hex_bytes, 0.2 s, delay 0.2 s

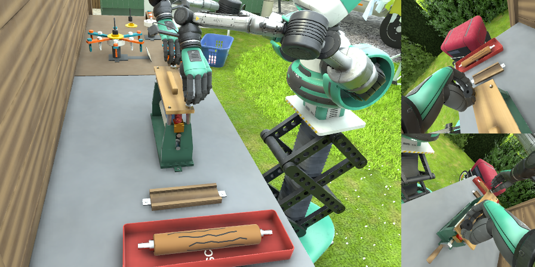R -63 417 1120, 0 100 0, 52 0 -85, 23, tips 15 29 124, 21 67 126, 4 68 125, -13 62 121, -28 64 109. L -1 419 824, -1 100 0, -34 0 94, 23, tips 16 -28 124, 21 -65 125, 4 -66 125, -13 -60 122, -27 -61 109. Base. Camera 664, 5 55 83, 100 -8 0

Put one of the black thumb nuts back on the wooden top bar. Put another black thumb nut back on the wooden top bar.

806805809800800800E898008008008008008008008008008008008008008008008027FE809800800800EB3800800800800800800800800800800800800800800800800800800
